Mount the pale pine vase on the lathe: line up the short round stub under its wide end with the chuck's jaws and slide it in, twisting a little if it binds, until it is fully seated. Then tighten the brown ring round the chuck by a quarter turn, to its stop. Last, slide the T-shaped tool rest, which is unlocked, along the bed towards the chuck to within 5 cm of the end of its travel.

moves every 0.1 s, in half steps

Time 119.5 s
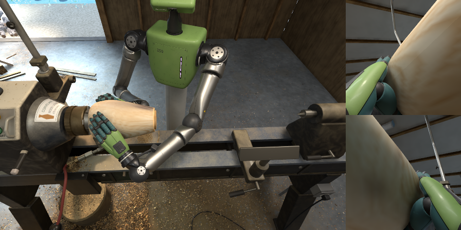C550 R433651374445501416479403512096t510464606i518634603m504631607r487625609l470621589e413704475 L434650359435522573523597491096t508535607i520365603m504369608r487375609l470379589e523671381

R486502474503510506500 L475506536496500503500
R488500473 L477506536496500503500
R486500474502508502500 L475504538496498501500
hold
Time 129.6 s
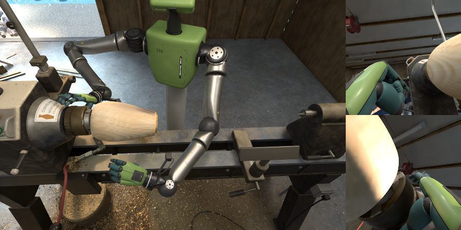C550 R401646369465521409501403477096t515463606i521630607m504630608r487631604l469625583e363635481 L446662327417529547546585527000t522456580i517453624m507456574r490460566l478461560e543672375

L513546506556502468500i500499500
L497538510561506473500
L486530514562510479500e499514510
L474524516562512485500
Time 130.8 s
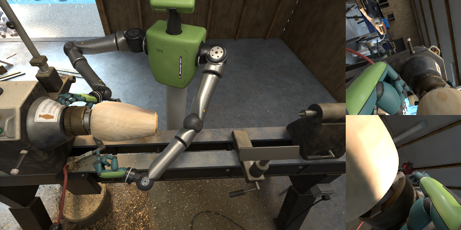C550 R401646369465521409501403477096t515463606i521630607m504630608r487631604l469625583e363635481 L424668342449459576585490552000t521456580i518452625m507456574r490460566l478461560e525671380

L441480539550526497500e437472511
L452480531538522496500
L463482524526514498500
L475486520518510499500
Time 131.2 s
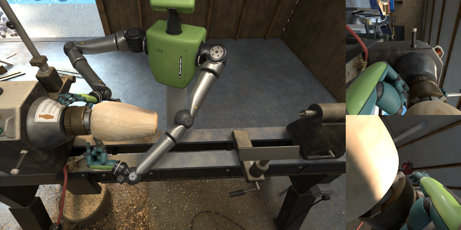C550 R401646369465521409501403477096t515463606i521630607m504630608r487631604l469625583e363635481 L414663348459441569591477535000t521456580i518452625m507456574r490460566l478461560e514667383

L482490515512506498500
L486490512508504499500
L488490512506504501500
L490490512
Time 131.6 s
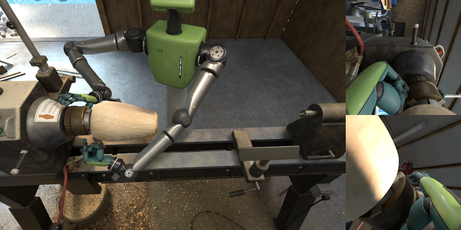C550 R401646369465521409501403477096t515463606i521630607m504630608r487631604l469625583e363635481 L411661351461437567592475530000t521456580i518452625m507456574r490460566l478461560e511667384

L493492509502502500500
hold
L500500502
hold
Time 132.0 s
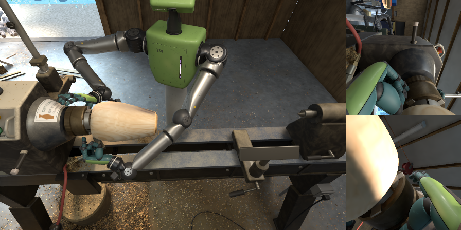C550 R401646369465521409501403477096t515463606i521630607m504630608r487631604l469625583e363635481 L411660352461437567592474529000t521456580i518452625m507456574r490460566l478461560e512668385

hold
L500502500502500500500
L496504503506502499500
L495504507510506499500
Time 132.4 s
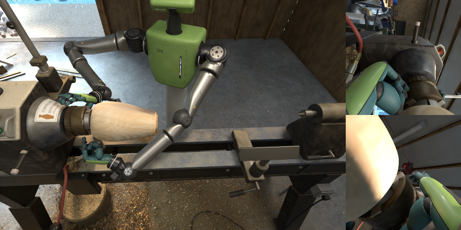C550 R401646369465521409501403477096t515463606i521630607m504630608r487631604l469625583e363635481 L411661352461435566592473528000t521456580i518452625m507456574r490460566l478461560e512668385

L494504511512508498500
L494506511512508498500
L496506511510506499500
L496502511508506499500
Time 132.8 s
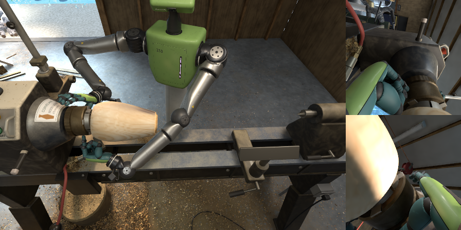C550 R401646369465521409501403477096t515463606i521630607m504630608r487631604l469625583e363635481 L409662354464430562593470520000t521456580i518452625m507456574r490460566l478461560e510668386

L497498508
L499494508e515508494
L501490508e521510493
L500500500500500500500i499500500
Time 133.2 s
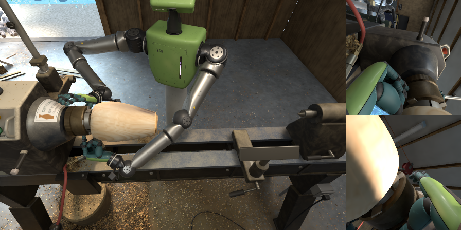C550 R401646369465521409501403477096t515463606i521630607m504630608r487631604l469625583e363635481 L410661355464429561593469519000t521456580i518451625m507456574r490460566l478461560e512670386

hold
hold
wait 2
Li500501500
hold
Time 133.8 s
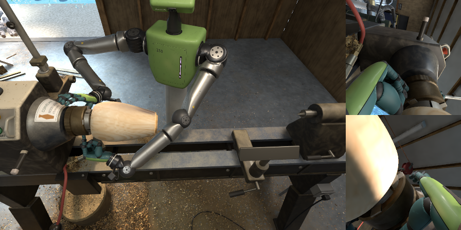C550 R401646369465521409501403477096t515463606i521630607m504630608r487631604l469625583e363635481 L409661355464429561593469519000t521456580i517452625m507456574r490460566l478461560e511669386

L499494504
L499488510
L500482514
L497474519
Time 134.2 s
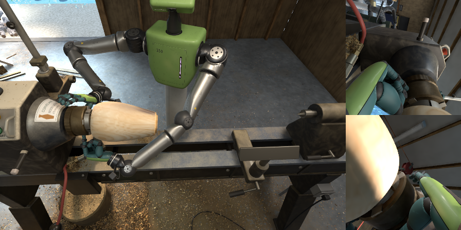C550 R401646368465521409501403477096t515463606i521630607m504630608r487631604l469625583e363635481 L410661355463429560593468520000t521456580i517450625m507456574r490460566l478461560e514671386

L495470523
L494466527i500503499
L493462533
L491460536i501505498
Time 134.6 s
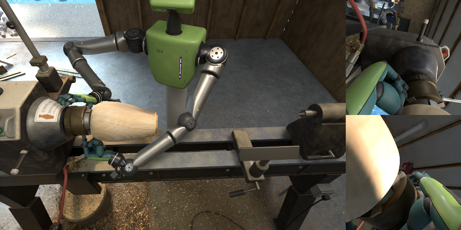C550 R401646368465521409501403477096t515463606i521630607m504630608r487631604l469625583e363635481 L411661355461429559592466521000t521456580i517448626m507456574r490460566l478461560e518673385

L489460536i501506498
hold
Li501508497
Li501506498
Rt500501501i500500501m500499501r500499501l500499501 Li501506498
R503496508t500505505i500495505m500495505r500495505l501496505 L489456538i502510497
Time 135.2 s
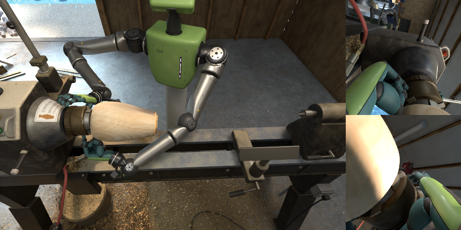C550 R401646368465521409501403477096t515464606i521630607m504630608r487631604l469625583e363635481 L410661355460430559592466521000t521456580i517449626m507456574r490460566l478461560e518674385

R503496510 L488454540
Rt500504504i500494505m500495504r500495504 L488454542i501509497
R501496508t500503502i500494504m500494504r500494504l502496504 Li501510496
Rt500502502i500495504m500495504r500494504l501496505 L488454542
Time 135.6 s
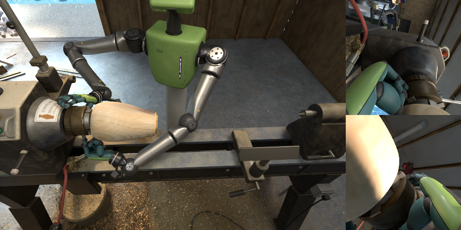C550 R401646369465521409501403477096t515469611i521623613m504623614r487624610l471621589e363635481 L411661355460430558591466522000t521456580i517448626m507456574r490460566l478461560e519675385

Rt500503502i500495504m500495504r500495504l501496504 L488452542i502511496
Rt500503502i500496503m500495503r500496503l501496504 Li502510497
Rt500503502i500494504m500495504r500496503l500495505 L486452544i502511496
Rt500503502i500495504m500495504r500495503l500495504 Li502514495
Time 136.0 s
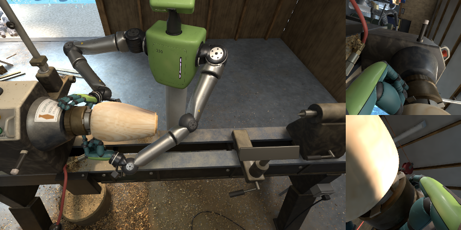C550 R401646369465521409501403477096t515472614i521617617m504618618r487619614l472615594e363635482 L411661355459430558591465522000t521456580i517448626m507456574r490460566l478461560e520675385

Rt500503502i500495503m500495503r500495503l500495504 L488452542i502512496
Rt500504502i500493503m500494503r500495503l500496503 Li502511496
Rt500504503i500493504m500494503r500501500l500496503 Li502512496
R503498508t500505503i501500500m500495503l500495503
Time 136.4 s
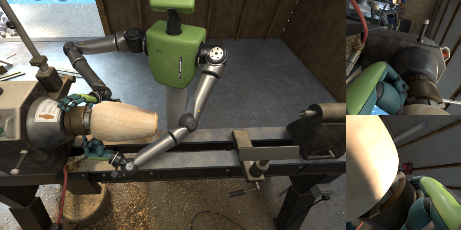C550 R401646369465521409501403477096t515478617i521611622m504611623r488614618l472608600e363635482 L410661355459430558591465522000t521456580i517450625m507456574r490460566l478461560e520675385

R503498510i500500499m500501499l500494504
R502498512t501506502i500491503m500498500r500498501 L488452544i502514495
Rt501517505i500484505m500494501r500496501
R501498510t501529507i500478506m500490502r500495502 L488452544
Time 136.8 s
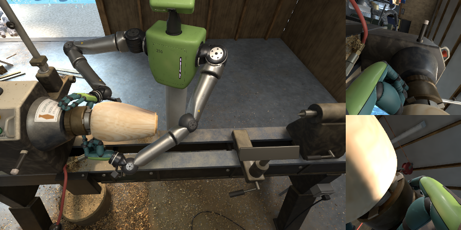C550 R401645369465521409500403477096t515479619i521611622m504609624r488613618l472603603e363635482 L410660355459430558591465522000t521456580i517449625m507456574r490460566l478461560e520675385

Rt501531506i500479505r500496501 Li503515494
hold
R501500506500500502500i500480505r500498501
R500498502510500501500i500480505r500499501
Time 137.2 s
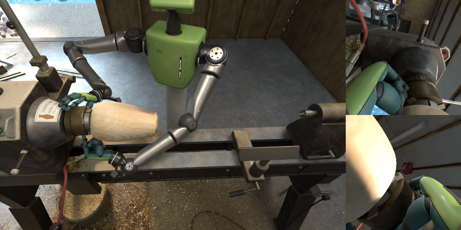C550 R401645370465522409500403477096t515480620i521610623m505607624r488610619l472602603e363635483 L410661355459430558591465522000t521456580i517451625m507456574r490460566l478461560e519675385

R500496498520500501500
R499494496529500502500t500529505i500480505r500498501
R499494496535500501500
R499494496538500500500t499528505i501480505r500497501 Li503514494
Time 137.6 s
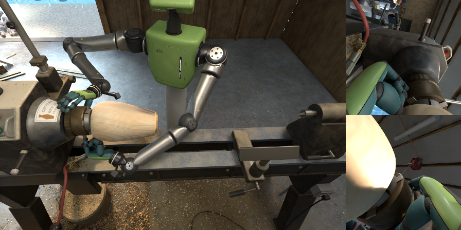C550 R401645370465535413502407462096t516482620i520610623m505606624r488610619l472602603e362631486 L410662356459430559591465522000t521456580i517451625m507456574r490460566l478461560e520675385

R499494492540500500500
R499496490542500498500e499458494 L490440532
R499498490544502498500
R499500490542502500500m497493501r500495502 L492440529i503515494
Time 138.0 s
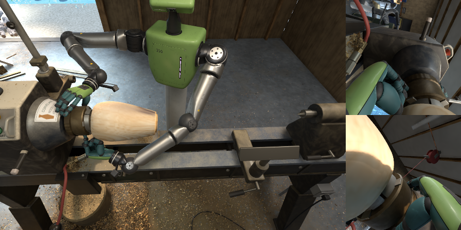C550 R402643369465559427502423437096t515483621i519609623m506607624r488611619l472602603e362623486 L410662357459431559591464521000t521456580i517451625m507456574r490460566l478461560e520675385

R501500490544500500500
R501502492544500498500t499525504i503481505m497490502
R501502492542500498500 L490440528i503516493
R501506494538502498500t501528504i502482504m499492501r500496501 Li503516493
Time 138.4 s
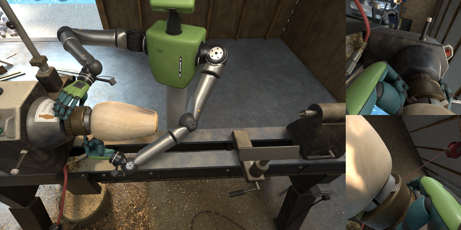C550 R402641368464573442503439420096t514484621i519607623m505607624r488611619l472602603e363615483 L410662357459431559591464521000t521456580i517450625m507456574r490460566l478461560e520675385

R501514492532502499500t502521503i502488503m500495501
R501518494522500499500t502514502i502491502m500497501r500499501e507476479 Li504518492
Rt502507501i503494502m499498501r499500500
Rt502501499i504497501m499499500
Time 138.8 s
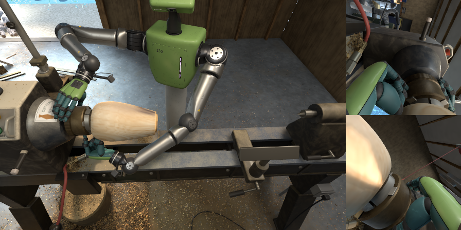C550 R402640368463581453504451413096t513486622i517607623m505608624r488611619l472602603e364611480 L410662357459431559591464521000t521456580i517449625m507456574r490460566l478461560e520675385

Rt502498498i504498501m499499500r500499500 Li504519491
R500516498510502499500t502500499m500499500r501500500
R500514500518502497500i502497501
R500510500526502498500m500499500r500501500 Li504522490
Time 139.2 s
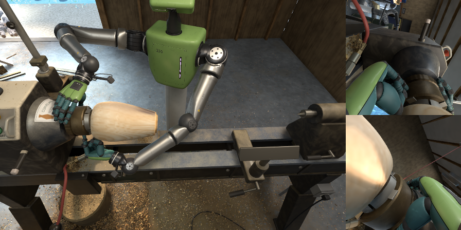C550 R402642367464583457503455411096t514482619i519609623m505610623r488614618l472602603e364610478 L410661356459430559591465522000t521456580i517449625m507456574r490460566l478461560e520675385

R500508498535502501500r499499500 Li504522489
R500508498540500500500
R500510498544500500500 Li504521490
R500512498544502500500t499503501m500500501r500498501l501500500
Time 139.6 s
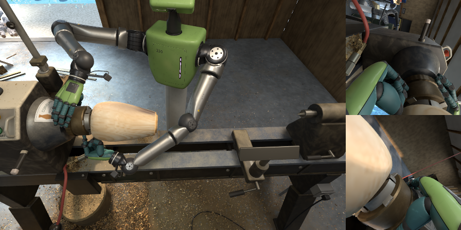C550 R402641366463590475504474403096t515483620i518609623m505609623r488615617l472603603e367603471 L410662356459430559591465522000t521456580i517450625m507456574r490460566l478461560e519675385

R500512500542502500500 Li504521490
R500512502542500500500m499499501e525470452
R498514502542500500500i502496501r501496501e527472452 Li504522490
R499516504540502500500l499499500 L491446538i505523489
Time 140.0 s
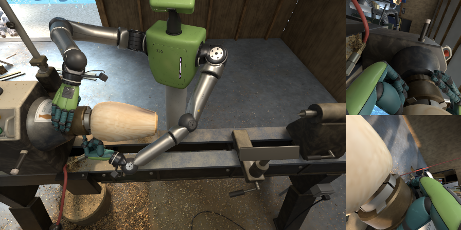C550 R402641364462593503504505400096t514484620i518610622m504609624r488617616l473604602e373596461 L410661356459430559591465522000t521456580i517450625m507456574r490460566l478461560e519675385

R499516506536502501500
R499516508535500501500m501500500r500497501
R497516510530502500500m500499500l499498501
R498516512528502500500t501500500i503495502r499500500 Li505523489
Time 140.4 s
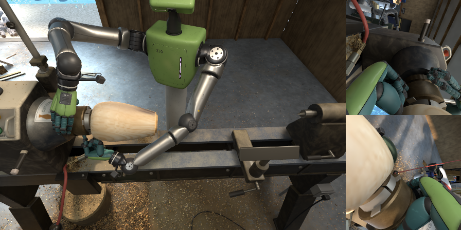C550 R402641363461590520504523403096t514485620i518610622m504609624r489616616l473604602e378593452 L410661356459430559591465522000t521456580i517450625m507456574r490460566l478461560e519675385

R496518513526502500500
R496520515524502499500l499499501 Li505523488
R496518517520502499500
R495514519514502500500
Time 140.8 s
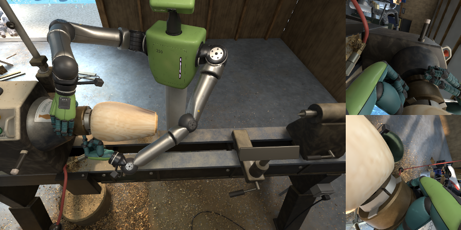C550 R402641362461587531504535406096t515484620i518610622m503609624r488617615l473605602e381593447 L410661355459430559591465522000t521456580i517450625m507456574r490460566l478461560e519675385

R497514519512502500500l499499501 Li505524488
R497514519512502500500
R497514519512502500500l499499501
R497514519514502500500 Li505525487
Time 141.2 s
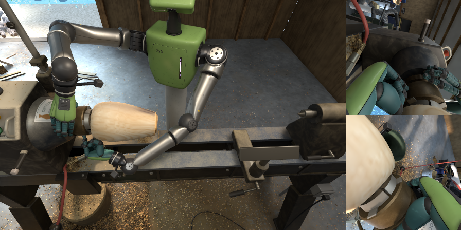C550 R402641362461586533504538408096t515484620i518610622m503609624r488618615l473605602e382593446 L410661355459430559591465522000t521456580i517450625m507456574r490460566l478461560e519675385

R497514519518502499500
R496512517520502499500l499499501
R496514517522502501500
R497514519522502501500
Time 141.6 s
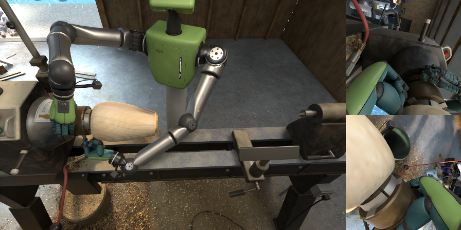C550 R402642361461583541504546411096t515484620i518611622m503609624r488618615l473607601e385593442 L410661356459430559591465522000t521456580i517451625m507456574r490460566l478461560e519675385

R497514519522502501500e517498479
R495512519522502501500
R495514519522502501500r500498501
R495516521522502501500
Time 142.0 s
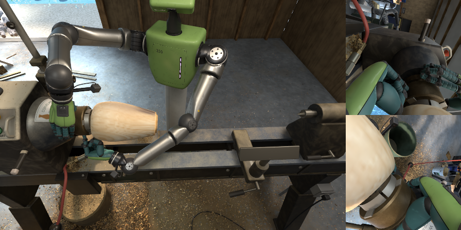C550 R402642361461578549504554416096t515484620i518611622m503609624r488619615l473607600e388592438 L410662356459430559591465521000t521456580i517451625m507456574r490460566l478461560e519675385

R495514521518502501500
R495508523514502502500
R495508523514502502500
R495510523514502500500 L491444538
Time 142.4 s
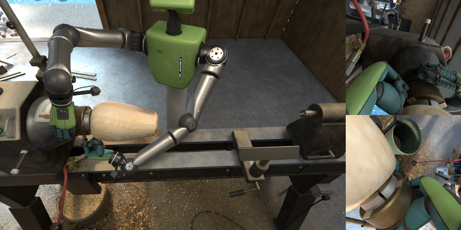C550 R402642360460575553503559420096t515484620i518611622m503610623r488619615l473607600e391592435 L410661356459430559591465521000t521456580i517451625m507456574r490460566l478461560e519675385

R495510523512502500500
R495508523512502500500
Li505525487
hold
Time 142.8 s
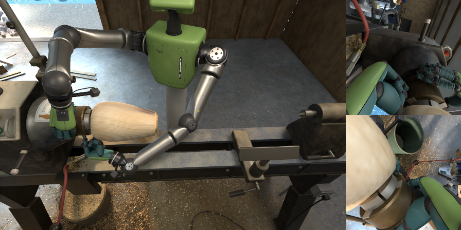C550 R402643360461573555504562421096t515484620i518612622m503610624r488619615l473607600e392593434 L410661356459430559591465521000t521456580i517451625m507456574r490460566l478461560e519675385

hold
R496504525500504502500t499500500i502496502m500499500r500499501
R496502525494504501500t500501500i501499501r500499500l500499500
R495502523496502501500t500499500i500501500m500501500r500500499l500501500
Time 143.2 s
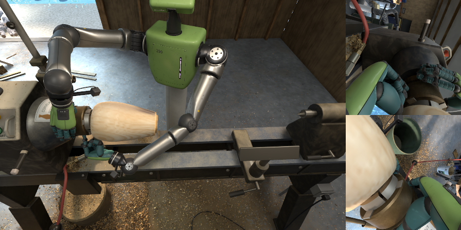C550 R402643361461575553503558419096t515484620i518613621m503611623r488620614l473609599e390593436 L410661355459430558591465522000t521456580i517451625m507456574r490460566l478461560e519675385

R495500521498502500500t501498499i500501499m500501499r500501499 Li505524487
R495496521488504500500t500497499i500501499m500501499r500501499l499503498
R497490521474504500500t500497498i500501499m500501498r499501499l499500500
R497486521466502501500t502494497i500506496m500506496r499503497l499503498
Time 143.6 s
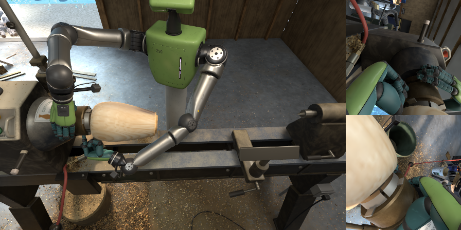C550 R401643362461581544504549413096t515481619i518615619m503613622r489624611l473613596e385593441 L410661355459430558591465522000t521456580i517452625m507456574r490460566l478461560e519675385

R499486520464502499500t501489494i502512490m501512491r499508492l498507493
R499490520462504500500t499486491i502512489m501514488r499508492l497512487e462500560 L493450546i505524487
R501492520462502500500t497490492i502510491m501511491r499505495l497509490
R503492520462500500500t500495495m500506495r500500499l498505495
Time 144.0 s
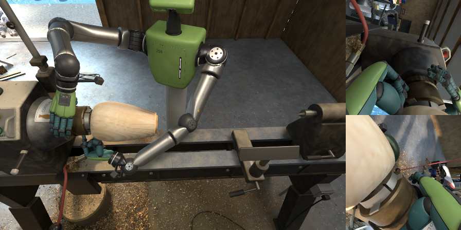C550 R401642364462590521503524403096t515466610i520628608m504628610r487632603l470622587e377593454 L410661355459430558591465522000t521456580i517451625m507456574r490460566l478461560e519675385

R501492518462502500500t500498496i501502498r500499501l499503496 Li505525487
R501494520464502499500i501500500
R501496520464500499500
R501498520464500499500 Li505524487
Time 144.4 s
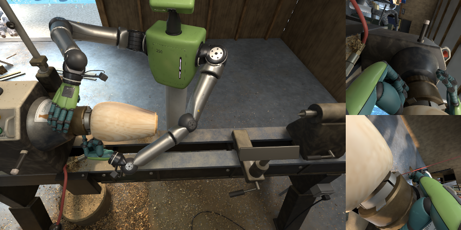C550 R401641365462593495503496400096t515464606i521630607m504630608r487631604l469625583e371598465 L410661355459430558591465522000t521456580i517452625m507456574r490460566l478461560e519675385

R501498520462500500500
R501498520462500500500
R501500520462500500500e482530545
R501502518464500499500
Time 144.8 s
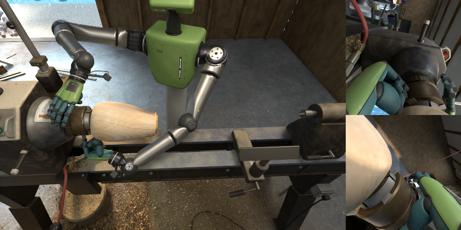C550 R401641367463588470503468405096t515464606i521630607m504630608r487631604l469625583e366605476 L410661355459430558591465522000t521456580i517452625m507456574r490460566l478461560e519675385

R501502518464500499500
R501504518464502499500
R501504518462502500500
R500504516462500500500
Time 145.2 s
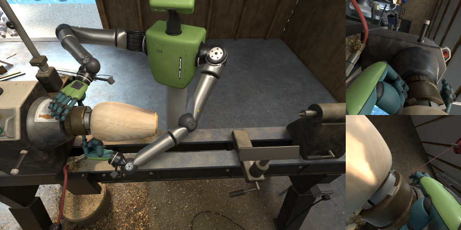C550 R401642368464579450502447415096t515464606i521630607m504630608r487631604l469625583e363614483 L410661355459430558591465522000t521456580i517452625m507456574r490460566l478461560e519675385

R500506514462500502500
R502508514462500502500
R502506512464500499500
R499506510464500499500
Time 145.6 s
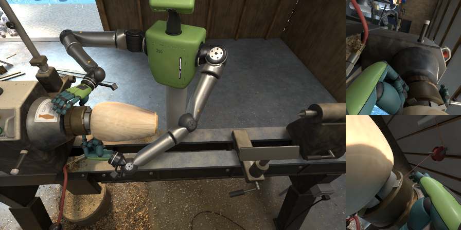C550 R401644369465560428502423436096t515464606i521630607m504630608r487631604l469625583e362623487 L410661355459430558591465522000t521456580i517452625m507456574r490460566l478461560e519675385

R499508510462502502500 Li505525487
R501510508462502502500e500528486
R503508504464500501500
R505502503478498501500 L494450543i505523488
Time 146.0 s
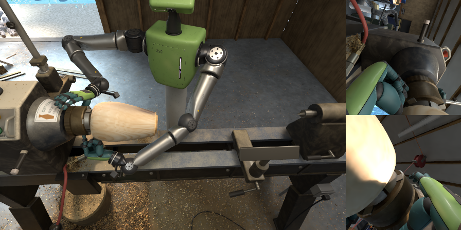C550 R400646369465538414501409459096t515464606i521630607m504630608r487631604l469625583e362629485 L410661355459430558591465522000t521456580i517452624m507456574r490460566l478461560e519675385

hold
R503494508498500500500 Li505522489
L492450544i505523488
Rt494503504i502496505
Rt491512510i501496505
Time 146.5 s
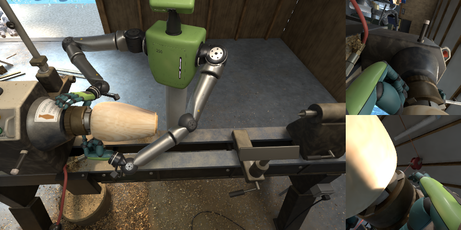C550 R400646369465535413501407462096t513465607i522629608m504630608r487631604l469625583e362630485 L410661355459430558591465522000t521456580i517451625m507456574r490460566l478461560e519675385

Rt492521513i501490506
Rt491517509i501488507
Rt493522508i501487506
Rt495535508i501488505
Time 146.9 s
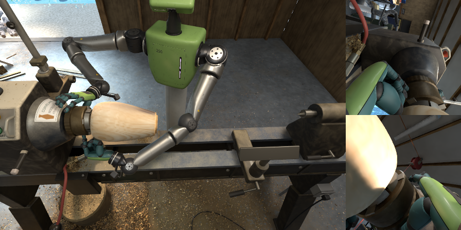C550 R401646369466536413501408462096t502482619i523616617m504630608r487631604l469625583e362630485 L410661355459430558591465522000t521456580i517451625m507456574r490460566l478461560e519675385

Rt494536505i500488504
Rt495536505i500487504
Rt497535505
Rt498534505
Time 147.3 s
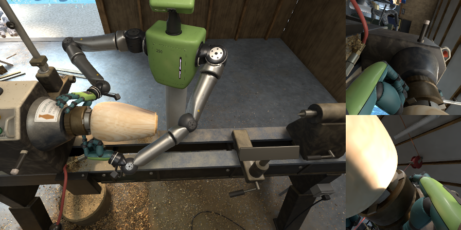C550 R401647369466536413499408461096t500488620i524616617m504630608r487631604l469625583e362630485 L410661355459430558591465522000t521456580i517451625m507456574r490460566l478461560e519675385

Rt499534505i500486505
hold
Ri500485505
Rt500527506i500489504
R500490502t499508503i500496502
R502492502t500499500i500501500
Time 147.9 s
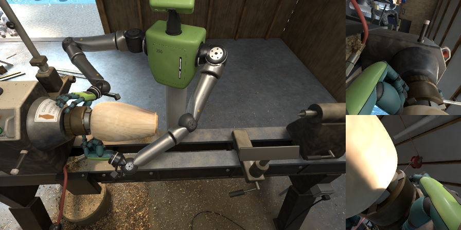C550 R401647369466536413499408462096t500487620i524616617m504630608r487631604l469625583e362631485 L410661355459430558591465522000t521456580i517451625m507456574r490460566l478461560e519675385

R502494502t499499499i500502499
Rt499500499i500503498
R501496506498500502500t500500498i500503497
Rt501499499i500504497
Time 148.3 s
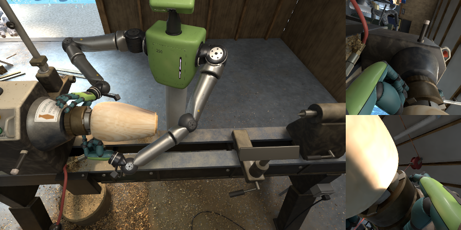C550 R401647369465535413501407462096t500483617i524619615m504630608r487631604l469625583e362631484 L410661355459430558591465522000t521456580i517451625m507456574r490460566l478461560e519675385

Rt501500499
hold
Rt502500499
Rt502501500
hold
Rt502503501
Rt502503502
Rt513484493i497508494
